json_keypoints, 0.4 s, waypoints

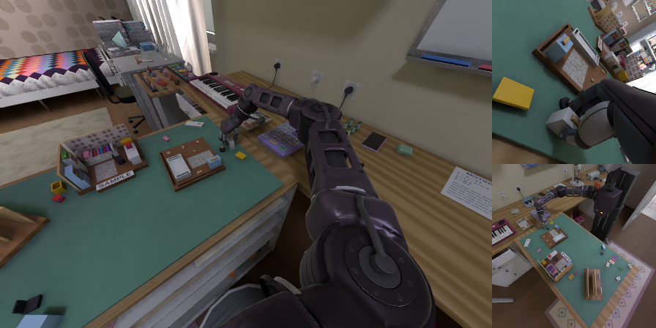R 575 -334 39, 16 -4 -99, 22 98 -1, 17, tips 13 24 105, 20 54 106, 6 54 105, -8 34 55, -18 33 50. Base. Head -38 46. Camera 116 -59 461, 54 -42 -72, -62 -79 0
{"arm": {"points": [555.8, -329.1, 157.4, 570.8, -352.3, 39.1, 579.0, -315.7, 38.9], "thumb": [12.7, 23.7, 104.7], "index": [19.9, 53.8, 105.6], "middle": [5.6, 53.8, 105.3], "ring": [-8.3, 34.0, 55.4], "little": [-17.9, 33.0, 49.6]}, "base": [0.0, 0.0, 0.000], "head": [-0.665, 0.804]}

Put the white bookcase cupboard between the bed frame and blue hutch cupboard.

{"arm": {"points": [555.8, -329.3, 173.7, 572.6, -344.7, 55.3, 577.3, -323.8, 55.2], "thumb": [13.6, 38.4, 100.0], "index": [18.7, 47.1, 103.4], "middle": [4.5, 45.7, 102.3], "ring": [-8.3, 34.0, 52.4], "little": [-17.0, 34.1, 46.2]}}
